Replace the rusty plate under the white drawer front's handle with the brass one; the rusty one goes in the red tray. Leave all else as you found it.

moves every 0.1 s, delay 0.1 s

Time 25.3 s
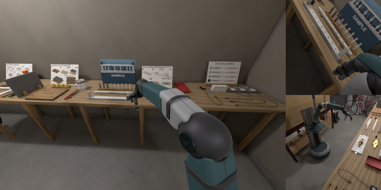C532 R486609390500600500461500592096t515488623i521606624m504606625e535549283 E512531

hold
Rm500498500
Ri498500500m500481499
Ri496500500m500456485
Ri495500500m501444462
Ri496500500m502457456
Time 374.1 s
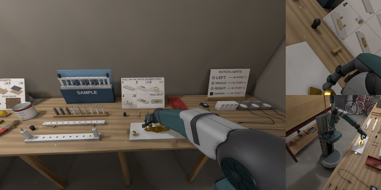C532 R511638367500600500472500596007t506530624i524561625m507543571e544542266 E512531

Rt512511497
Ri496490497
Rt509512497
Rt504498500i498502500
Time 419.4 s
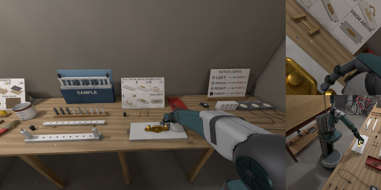C532 R543638368500600500498500600003t501533624i529556625m507545569e549541263 E512531

Rt511507499i495493497
Ri495493497
Rt511508498i494493497
Rt512509497i494493496
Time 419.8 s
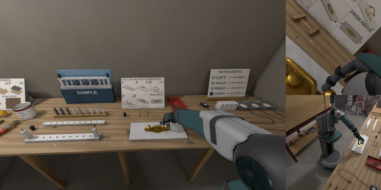C532 R543638368500600500498500600006t504530625i526558626m507545569e549541263 E512531

Rt513510497i494492496
Rt512511497i495491497
Rt511512497i496490497
Rt505500500i496501500
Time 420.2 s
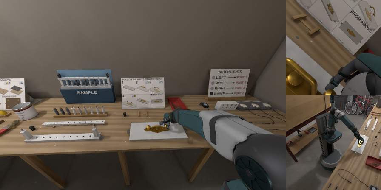C532 R543638368500600500498500600011t511527625i518562626m507545569e549541263 E512531

Rt503498500i498503500
Rt501496500i499505500
Rt499497500i502504500
Rt493499500i507501500
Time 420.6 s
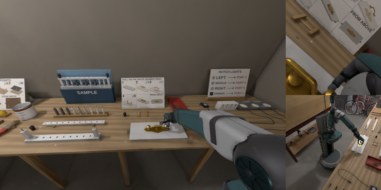C532 R543638368500600500498500600016t515524625i515566626m507545569e549541263 E512531

Rt487503500i512497500
Rt485507499i514493499
Rt490508499i509492499
Rt499509499i502491499
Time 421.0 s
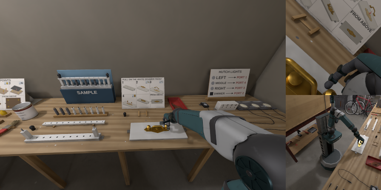C532 R543638368500600500498500600012t501527625i529563626m507545569e549541263 E512531

Rt506511499i495489498
Rt509512499i493488497
Rt511508500i495492498
hold
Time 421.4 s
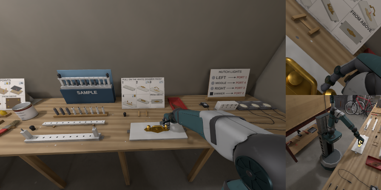C532 R543638368500600500498500600003t501532624i528556626m507545569e549541263 E512531

Rt511507499i495493497
Rt512508498i494493496
Rt512508497i493493496
Rt513509497i494492496
